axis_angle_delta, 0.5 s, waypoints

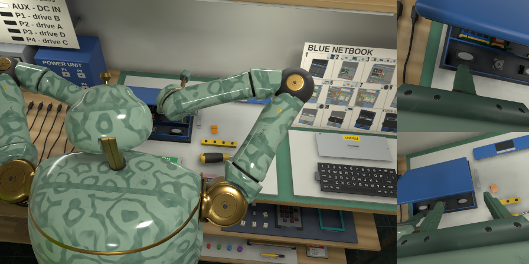R 440 -99 1014, 59 1 -81, 2 -100 0, 84. L 433 89 890, 41 -1 -91, 0 -100 1, 0. Base. Camera -261 -186 1842, 60 2 -80, 8 -100 3

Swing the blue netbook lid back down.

right position: 1.6 0.1 -4.1; rotation: 0.02 0.49 -0.87 0.3
left position: 0.0 0.0 0.0; rotation: 0.18 0.78 -0.60 0.6
base: 0.0 0.0 0.0
